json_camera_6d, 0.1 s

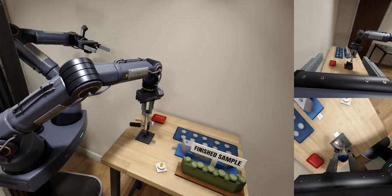R 0 69 784, -9 87 48, -84 20 -51, 27. L -265 -277 937, 87 39 -29, -42 30 -86, 110. Base. Camera 606, 9 -87 -48
{"right": {"position": [0.000, 0.069, 0.784], "rotation": [0.541, 0.444, -0.714, -0.836, 0.195, -0.512], "gripper": 0.027}, "left": {"position": [-0.265, -0.277, 0.937], "rotation": [0.254, -0.870, -0.423, -0.417, 0.296, -0.860], "gripper": 0.110}, "base": [0.000, 0.000, 0.000]}

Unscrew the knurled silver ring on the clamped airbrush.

{"right": {"position": [0.001, 0.067, 0.783], "rotation": [0.857, 0.311, -0.411, -0.508, 0.372, -0.777], "gripper": 0.000}, "left": {"position": [-0.265, -0.277, 0.937], "rotation": [0.254, -0.870, -0.423, -0.417, 0.296, -0.860], "gripper": 0.110}, "base": [0.000, 0.000, 0.000]}
